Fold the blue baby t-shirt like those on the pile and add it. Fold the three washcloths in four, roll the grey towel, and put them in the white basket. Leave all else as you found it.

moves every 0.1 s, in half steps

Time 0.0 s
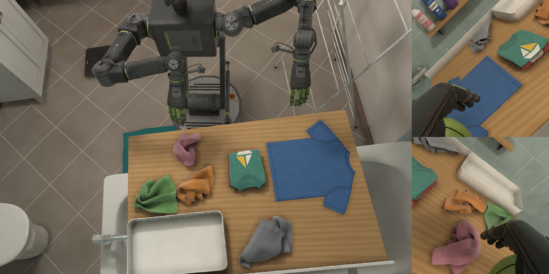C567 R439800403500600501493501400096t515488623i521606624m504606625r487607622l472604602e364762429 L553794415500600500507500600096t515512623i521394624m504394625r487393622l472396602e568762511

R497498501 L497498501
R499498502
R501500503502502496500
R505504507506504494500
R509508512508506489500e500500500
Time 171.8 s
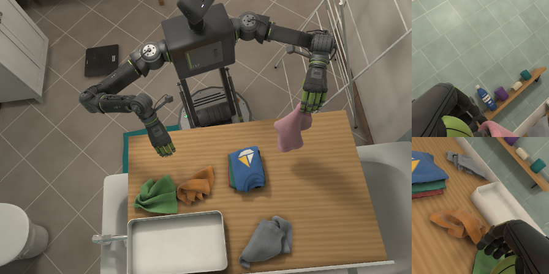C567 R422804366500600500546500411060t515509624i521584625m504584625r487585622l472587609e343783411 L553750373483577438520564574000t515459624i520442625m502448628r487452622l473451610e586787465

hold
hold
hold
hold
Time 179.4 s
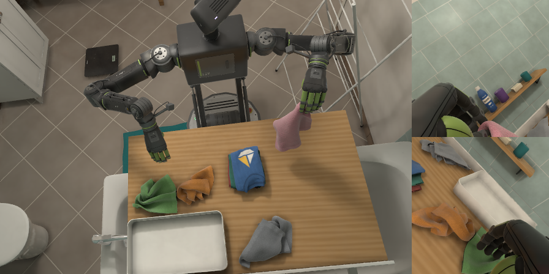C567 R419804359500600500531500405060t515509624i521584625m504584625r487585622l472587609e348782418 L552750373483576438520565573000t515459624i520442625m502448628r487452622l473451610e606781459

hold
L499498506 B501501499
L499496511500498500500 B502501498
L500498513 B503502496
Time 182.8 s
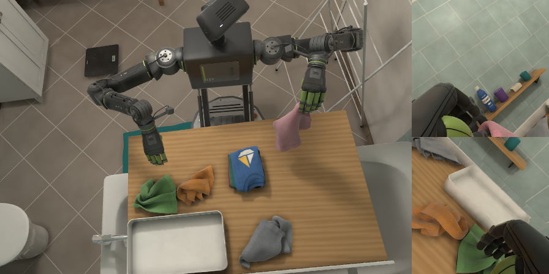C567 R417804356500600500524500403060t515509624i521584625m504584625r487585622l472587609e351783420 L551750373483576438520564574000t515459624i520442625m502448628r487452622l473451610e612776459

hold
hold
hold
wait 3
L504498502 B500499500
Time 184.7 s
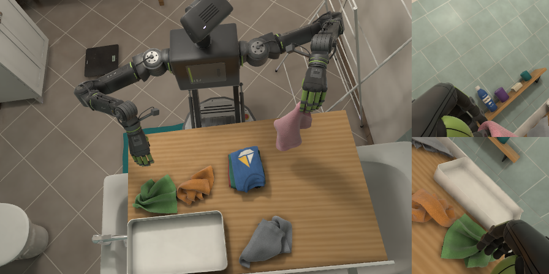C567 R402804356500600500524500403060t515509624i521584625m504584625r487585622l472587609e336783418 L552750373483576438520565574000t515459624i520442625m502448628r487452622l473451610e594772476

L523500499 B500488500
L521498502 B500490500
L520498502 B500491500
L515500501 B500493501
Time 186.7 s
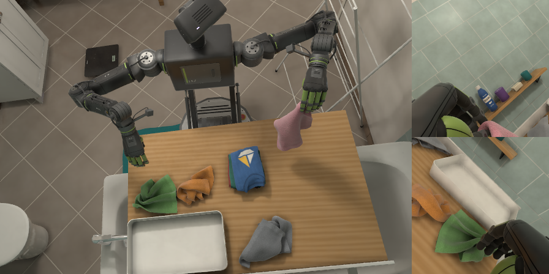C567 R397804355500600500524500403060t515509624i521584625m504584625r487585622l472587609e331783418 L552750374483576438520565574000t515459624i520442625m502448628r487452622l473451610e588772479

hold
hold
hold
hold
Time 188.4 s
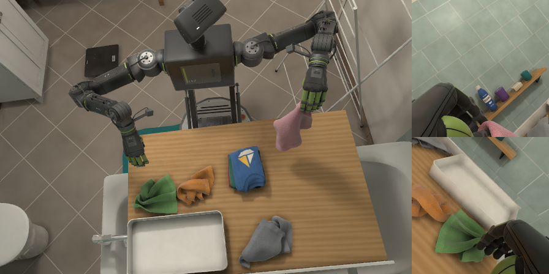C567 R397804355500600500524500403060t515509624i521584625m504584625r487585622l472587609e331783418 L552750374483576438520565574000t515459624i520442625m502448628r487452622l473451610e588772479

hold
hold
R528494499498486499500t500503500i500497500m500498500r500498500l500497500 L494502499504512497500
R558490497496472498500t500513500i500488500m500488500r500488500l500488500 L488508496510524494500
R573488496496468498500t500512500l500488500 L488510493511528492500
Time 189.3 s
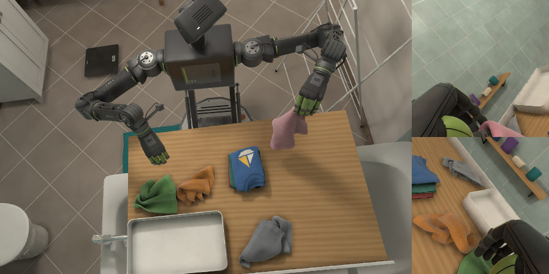C567 R420801354503600497556496417028t516529623i521570624m504574625r487573622l472575609e340785403 L548754373473584454547553570000t516459624i520442625m502449628r487452622l473451610e591776463

R567488498495468497500t500499501i500501500m500500501 L484510496511528492500
R569488499495468497500t499493502i500503501m500500501 L484510496511528492500
R569488499497468496500e541496458 L486510497513528493500
R567488498497468496500 L486508497513528493500
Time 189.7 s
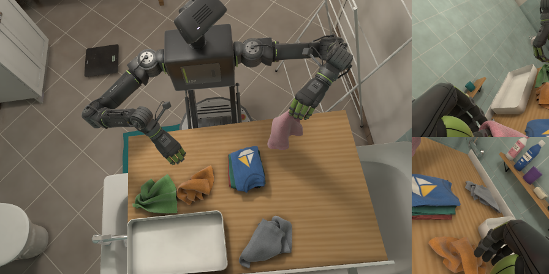C567 R433799354506600495572493431030t515526624i521570625m504572626r487573622l472575609e349785393 L546756372469589466562546564000t516459624i520442625m502449627r487452622l473451610e592778450

R565492497497470496500 L485508499511526492500
R567496493507482490500 L487510502507524490500
R569498490518496487500 L491510504504524488500
R568502487524500486500 L492508507503524490500
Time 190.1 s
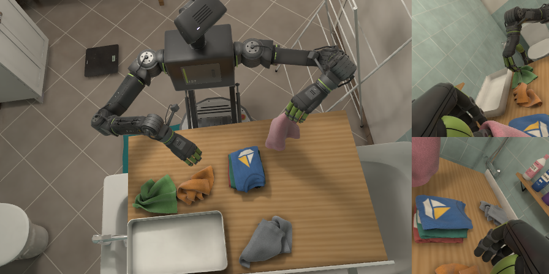C567 R451798352512599502583491444035t515522624i521571626m504572626r487573622l472575609e360786384 L543760372470593479578536551000t517459624i520442625m502449627r487452622l473451610e590780438

R569504485525502484500 L492510507503522490500
R570506483525502484500 L493512505503522490500
R569504485524500486500 L493510505503522490500
R569504485524500486500 L493510508503522490500
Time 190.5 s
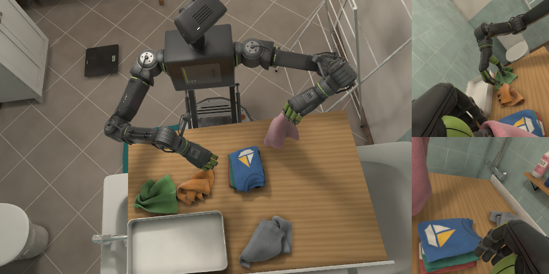C567 R468799349523595521581493442035t515522624i521571626m504572626r487573622l472575609e373789378 L542763373474596486588529537000t517459624i520442625m502449627r487452622l473451610e588780432

R569506485524502486500 L493510508503522490500
R569506485524502486500 L492512507503522490500
R569506485524502486500 L493512505503522490500
R569504485524502486500 L493510505503524490500
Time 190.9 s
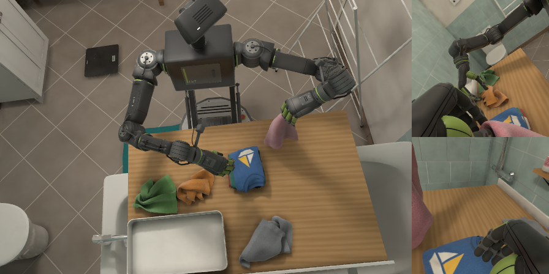C567 R482800346532588536580496441035t515522624i521571626m504572626r487573622l472575609e388792374 L542765374479597492594523524000t517459624i520442625m502449627r487452622l473451610e586780426

R569506485524502486500e566510492 L493510508503524490500
R569506485524500486500e568508496 L493512508503522490500
R569506485524500486500e571506500 L492510507503522490500
R570506488524502486500 L492510507503522490500
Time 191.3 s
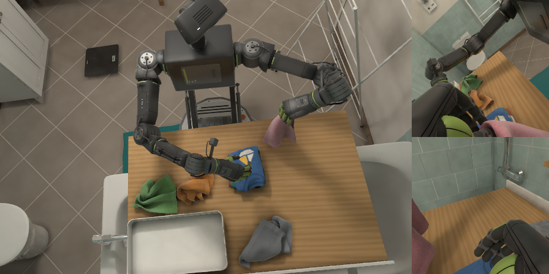C567 R501801343541573554580499440035t515522624i521571626m504572626r487573622l472575609e403794373 L541769376486599498599514505000t518459624i520442625m502450627r487452622l473451610e584780420

R566506488521502486500 L493510508503520490500
R540504494512502491500e545496501 L494506506503514495500e497486501
hold
R495496502
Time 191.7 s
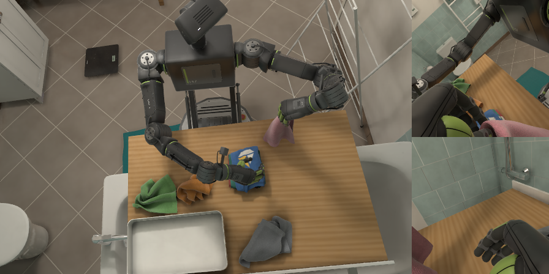C567 R510802341546564561579500439035t515522624i521571626m504572626r487573622l472575609e412794373 L541771376490599501599510495000t518459624i520442625m502450627r487452622l473451610e583778419

R495496502500500500500
hold
hold
hold
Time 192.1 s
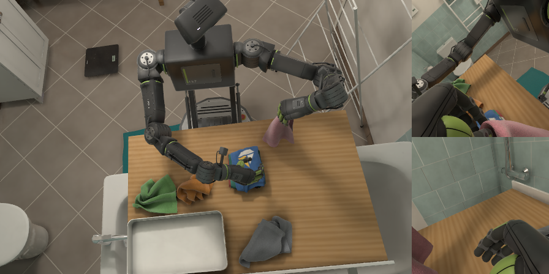C567 R510802341546564561579500439035t515522624i521571626m504572626r487573622l472575609e413794373 L540771376490599501599510495000t518459624i520442625m502450627r487452622l473451610e583778419

hold
hold
R494496503 L495496504
hold
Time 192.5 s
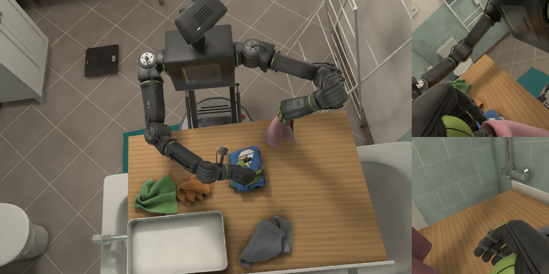C567 R510802341546564561579500439035t515522624i521571626m504572626r487573622l472575609e412794373 L540771377490599501599510495000t518459624i520442625m502450627r487452622l473451610e583778419

hold
hold
hold
hold
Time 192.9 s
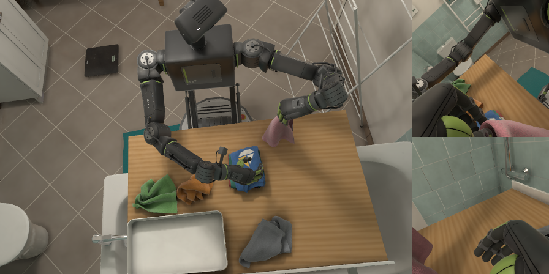C567 R510802341546564561579500439035t515522624i521571626m504572626r487573622l472575609e412794373 L540770377490599501599510495000t518459624i520442625m502450627r487452622l473451610e583778419

hold
hold
hold
hold
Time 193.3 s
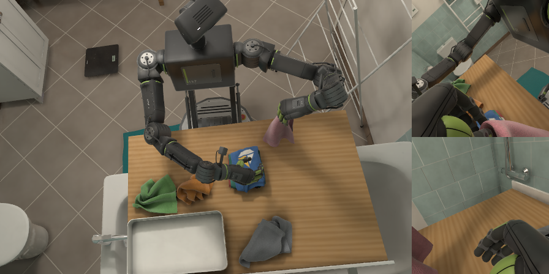C567 R510802341546564561579500439035t515522624i521571626m504572626r487573622l472575609e412794373 L540770377490599501599510495000t518459624i520442625m502450627r487452622l473451610e583778419

hold
hold
hold
hold
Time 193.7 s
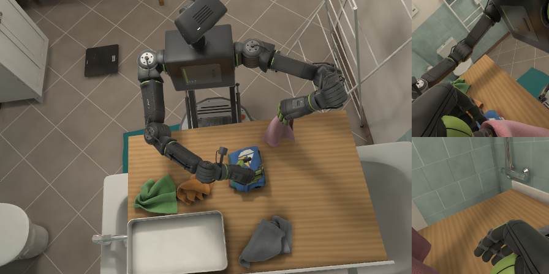C567 R510802341546564561579500439035t515522624i521571626m504572626r487573622l472575609e412794373 L540770377490599501599510495000t518459624i520442625m502450627r487452622l473451610e583778419

hold
hold
hold
hold
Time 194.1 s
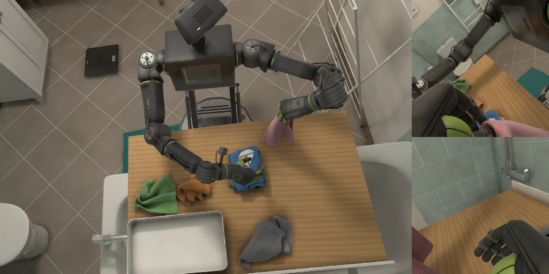C567 R510802341546564561579500439035t515522624i521571626m504572626r487573622l472575609e412794373 L540770377490599501599510495000t518459624i520442625m502450627r487452622l473451610e583778419

hold
hold
hold
hold
hold
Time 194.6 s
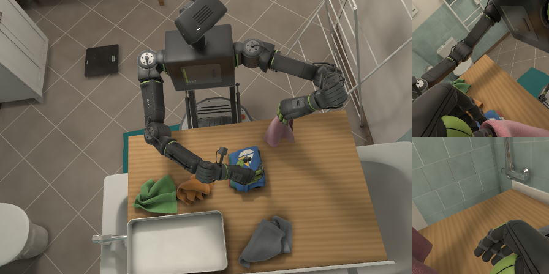C567 R510802341546564561579500439035t515522624i521571626m504572626r487573622l472575609e412794373 L540770377490599501599510495000t518459624i520442625m502450627r487452622l473451610e583778419

L480492507498506499500
L463486514498512499500
L456484515500514500500
L456484515500516500500
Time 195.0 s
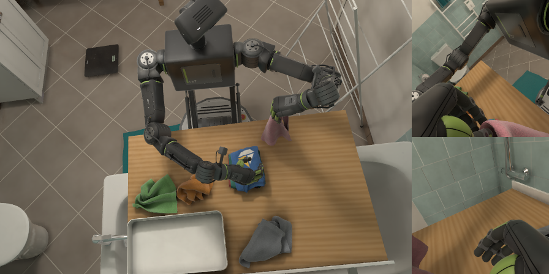C567 R510802341546564561579500439035t515522624i521571626m504572626r487573622l472575609e412794373 L534769379490599501599510488000t518459624i520442625m502450627r487452622l473451610e582778416

L457484516500516500500
L457484516500516500500
L457484516500514500500
L458484514500514500500
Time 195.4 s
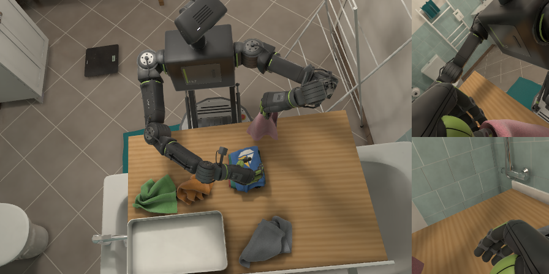C567 R510802341546564561579500439035t515522624i521571626m504572626r487573622l472575609e412794373 L524765382490600502596510475000t518458624i519441625m502450627r487452622l473451610e578776410

L458484514500516500500
L457486516500516500500
L457486516502514501500
L460486515502514501500
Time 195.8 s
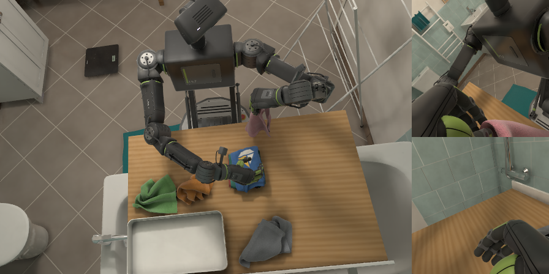C567 R510802341546564561579500439035t515522624i521571626m504572626r487573622l472575609e412794373 L515762384491599504593510464000t518458624i519441625m502450627r487452622l473451610e573774404

L475490509
hold
hold
hold
